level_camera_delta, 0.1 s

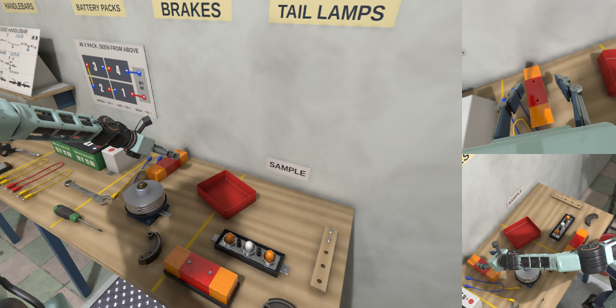R -253 507 793, 41 66 63, 83 1 -55, 80. Camera 608, 0 55 84, 100 1 0

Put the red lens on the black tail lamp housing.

R493503509502497499500
